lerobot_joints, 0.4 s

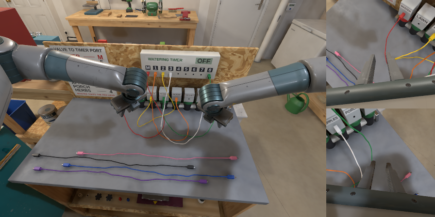R joints 100 30 -117 119 -115 87 -43, 598 -209 147, 36 -34 -87, -70 -72 -1, 30. L joints 98 32 -108 119 68 -96 135, 596 212 190, 34 36 -87, 74 -67 1, 30. Torso joints 802. Base. Head 4 44. Camera 139 6 670, 71 5 -70, 7 -100 0
{"right_j1.pos": 99.9, "right_j2.pos": 29.9, "right_j3.pos": -117.0, "right_j4.pos": 118.6, "right_j5.pos": -115.3, "right_j6.pos": 87.4, "right_j7.pos": -43.2, "right_grip.pos": 24, "left_j1.pos": 98.5, "left_j2.pos": 32.0, "left_j3.pos": -107.5, "left_j4.pos": 118.9, "left_j5.pos": 68.4, "left_j6.pos": -96.0, "left_j7.pos": 135.5, "left_grip.pos": 24, "t1.pos": 801.8, "forward.pos": 0.0, "left.pos": 0.0, "turn_left.pos": 0.0, "pan.pos": 4.0, "tilt.pos": 44.1}

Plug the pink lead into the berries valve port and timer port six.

{"right_j1.pos": 96.9, "right_j2.pos": 32.0, "right_j3.pos": -117.6, "right_j4.pos": 120.7, "right_j5.pos": -111.6, "right_j6.pos": 93.3, "right_j7.pos": -25.5, "right_grip.pos": 24, "left_j1.pos": 94.1, "left_j2.pos": 42.0, "left_j3.pos": -111.1, "left_j4.pos": 123.4, "left_j5.pos": 67.4, "left_j6.pos": -99.0, "left_j7.pos": 151.1, "left_grip.pos": 24, "t1.pos": 801.4, "forward.pos": 0.0, "left.pos": 0.0, "turn_left.pos": 0.0, "pan.pos": 3.9, "tilt.pos": 44.1}
